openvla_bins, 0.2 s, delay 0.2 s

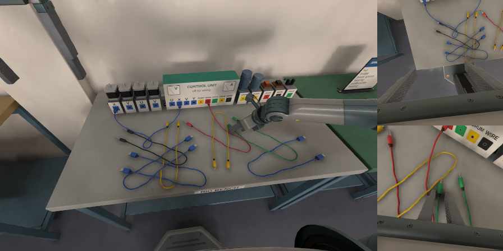R 227 10 747, -27 26 93, 84 -41 36, 24. L -302 -108 317, 0 66 75, 99 -9 8, 128. Base. Camera 591, 0 -66 -75

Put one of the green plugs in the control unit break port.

126 125 130 128 128 128 48 128 128 128 128 128 128 255 128 128 128
